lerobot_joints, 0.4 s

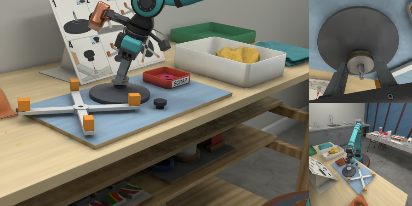R joints 0 -1 111 0 51 0, 698 0 69, 31 0 -95, 0 100 0, 47. Camera 456 1260 466, 11 -93 -34, -99 -13 5
{"j1.pos": 0.0, "j2.pos": -0.8, "j3.pos": 111.5, "j4.pos": -0.2, "j5.pos": 51.3, "j6.pos": 0.3, "grip.pos": 43}

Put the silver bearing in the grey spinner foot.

{"j1.pos": -0.1, "j2.pos": -0.6, "j3.pos": 112.0, "j4.pos": -0.2, "j5.pos": 50.7, "j6.pos": 0.3, "grip.pos": 34}
